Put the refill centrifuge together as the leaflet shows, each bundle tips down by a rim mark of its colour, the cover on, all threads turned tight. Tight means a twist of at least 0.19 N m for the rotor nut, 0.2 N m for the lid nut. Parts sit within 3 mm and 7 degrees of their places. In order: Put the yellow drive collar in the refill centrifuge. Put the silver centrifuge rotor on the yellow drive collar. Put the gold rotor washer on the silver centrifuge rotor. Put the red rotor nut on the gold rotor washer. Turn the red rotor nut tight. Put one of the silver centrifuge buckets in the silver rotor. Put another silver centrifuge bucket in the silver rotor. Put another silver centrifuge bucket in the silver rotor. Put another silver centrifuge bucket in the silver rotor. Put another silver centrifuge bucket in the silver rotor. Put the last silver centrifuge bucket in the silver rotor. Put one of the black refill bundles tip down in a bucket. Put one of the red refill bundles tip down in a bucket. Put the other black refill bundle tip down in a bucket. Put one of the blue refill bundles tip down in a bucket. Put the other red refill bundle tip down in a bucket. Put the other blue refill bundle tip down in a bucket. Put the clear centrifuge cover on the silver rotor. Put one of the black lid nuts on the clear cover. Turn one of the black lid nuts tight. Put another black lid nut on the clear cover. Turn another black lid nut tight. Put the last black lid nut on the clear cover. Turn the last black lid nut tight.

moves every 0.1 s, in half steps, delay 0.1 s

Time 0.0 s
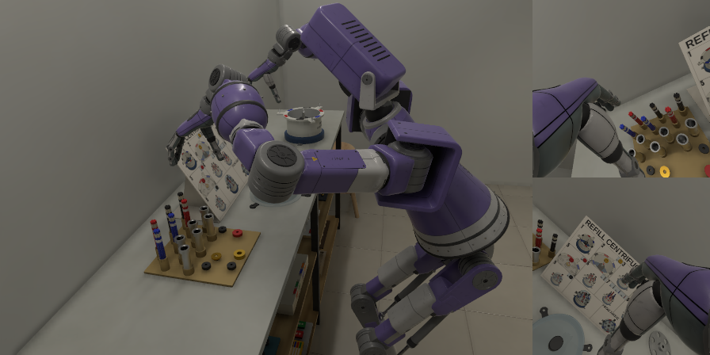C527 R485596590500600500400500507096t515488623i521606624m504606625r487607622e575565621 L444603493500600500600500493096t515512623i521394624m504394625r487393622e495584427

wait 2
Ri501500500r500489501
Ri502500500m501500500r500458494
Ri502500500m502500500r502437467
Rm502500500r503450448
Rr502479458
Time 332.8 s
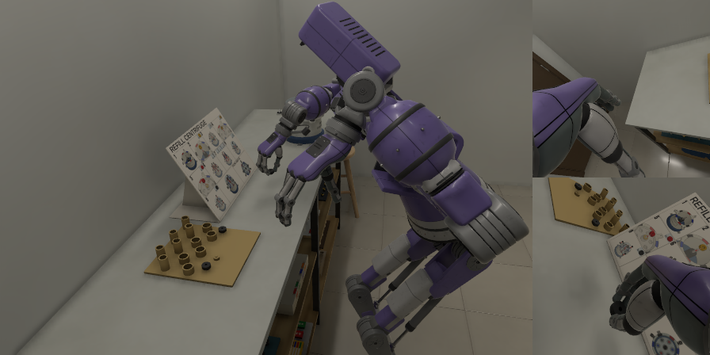C527 R490658585494599510412499452018t515529624i524562625m506563625r490543556e565605643 L510597415500600500591500541096t515512623i521394624m504394625r487393622e579597390

R543482597
R544480598
R543478597502502496500
R541480598502504496500
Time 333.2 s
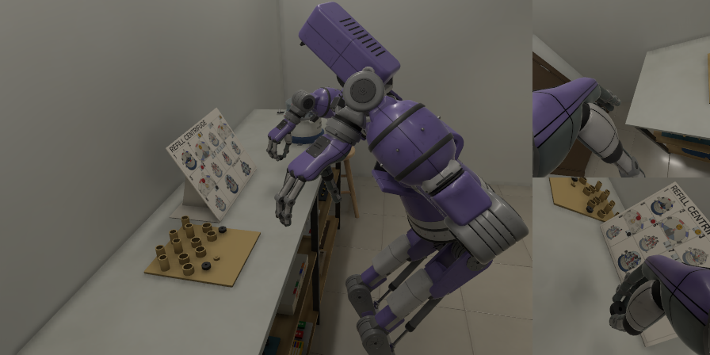C527 R499653605494599510412499453018t515529624i524562625m506563625r490543556e589623637 L510597415500600500591500541096t515512623i521394624m504394625r487393622e578597390

R541480598
R543480599502502499500
R544478601502502499500
R543478597502502499500
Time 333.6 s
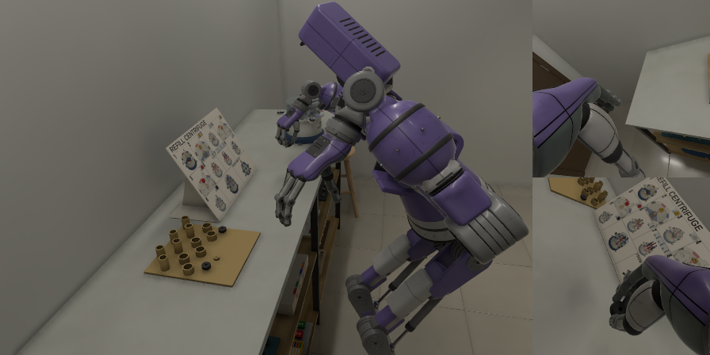C527 R508649626494599510411500454018t515529624i524562625m506563625r490543556e598629631 L510597415500600500591500541096t515512623i521394624m504394625r487393622e578597390

R543478597e513492497
R541478598502502499500
R543478599502504499500
R544478598
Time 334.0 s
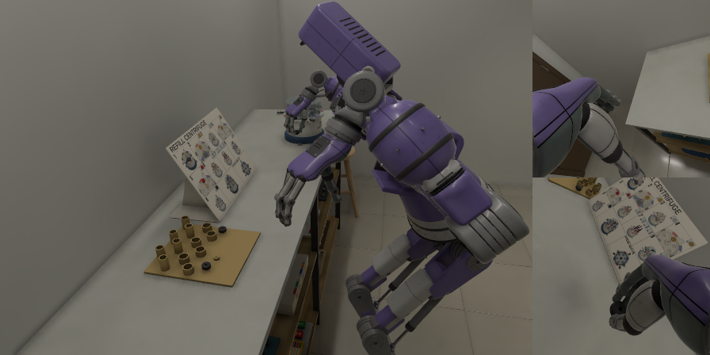C527 R518645647494599510410499456018t515529624i524562625m506563625r490543556e601629630 L510597415500600500591500541096t515512623i521394624m504394625r487393622e579597390

R542478595502502499500
R540478596502502499500
R540478594
R540478594502502499500
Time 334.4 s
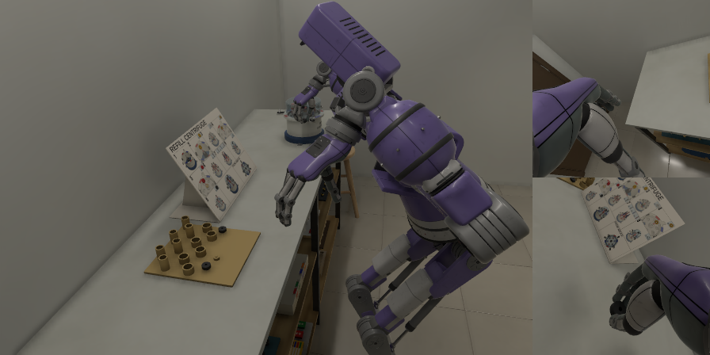C527 R527640668494599510410499457018t515529624i524562625m506563625r490543556e599626633 L510597415500600500591500541096t515512623i521394624m504394625r487393622e579597390

R540480594
R537488586502502499500
R525504562
R515516537503502497500
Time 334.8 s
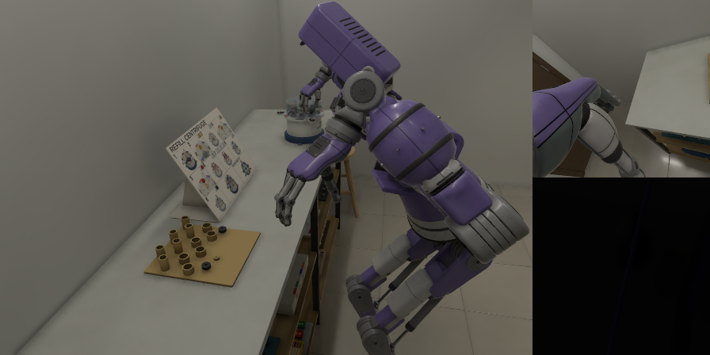C527 R536638687494599510409499458018t515529624i524562625m506563625r490543556e593618637 L510597415500600500591500541096t515512623i521394624m504394625r487393622e579597390

R505512516
R501504504
R500500500
hold
